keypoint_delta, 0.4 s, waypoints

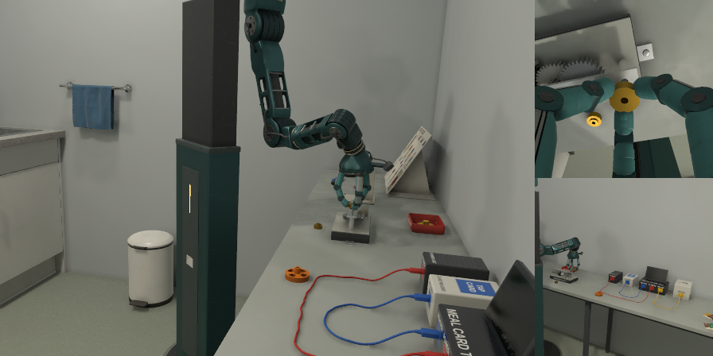R 263 341 1313, 0 100 0, -83 0 -56, 21, tips 0 -18 152, 16 9 153, -17 10 152. Base. Camera 453, 1 21 98, 100 -4 0

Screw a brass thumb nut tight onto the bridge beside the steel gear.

R499509501488501490512501508t500508497i488493494m510494495 B500500500
